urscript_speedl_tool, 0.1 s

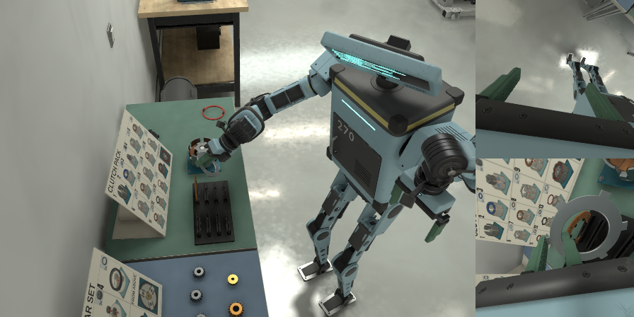R -142 1030 984, -72 69 -7, 54 62 56, 26. L 405 771 553, 0 100 0, -43 0 90, 110. Base. Camera 1217, -1 71 70, 100 1 0

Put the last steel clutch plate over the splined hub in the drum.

speedl(in_tool([0.127, 0.089, 0.040, -0.61, -0.39, -0.05]), a=5) # right
rq_move(226) # right
speedl(in_tool([0.000, 0.000, 0.000, 0.00, 0.00, 0.00]), a=5) # left
rq_move(0) # left
set_base([0.000, 0.000, 0.00])
